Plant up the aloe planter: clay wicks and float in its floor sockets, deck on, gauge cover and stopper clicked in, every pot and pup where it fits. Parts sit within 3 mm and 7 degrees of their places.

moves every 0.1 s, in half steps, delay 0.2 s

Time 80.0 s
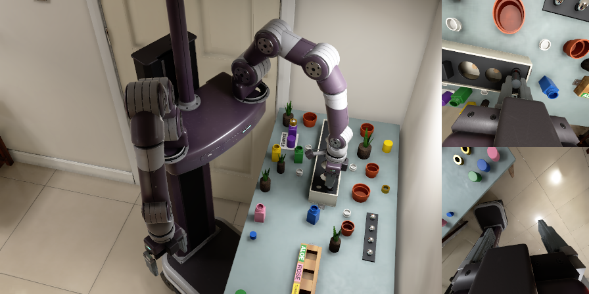C544 R449788433500600500428500430094e447669465 L580826530494600504473503404017e563703543

hold
hold
hold
hold
hold
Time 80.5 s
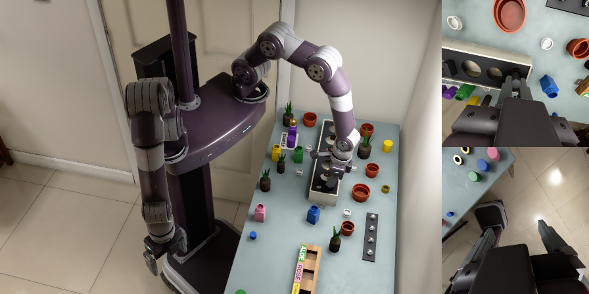C544 R449788433500600500428500430094e447669466 L581825530489599509472505404017e564704542

hold
L501500503
hold
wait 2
L496504502499500502500
L494508503
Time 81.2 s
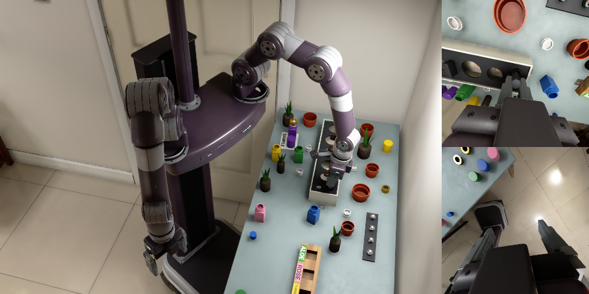C544 R449788433500600500428500430094e447669465 L581825530489599509472505404017e565704542

L495510504
L499508502
L499506502502500501500
L500504500
L500504500
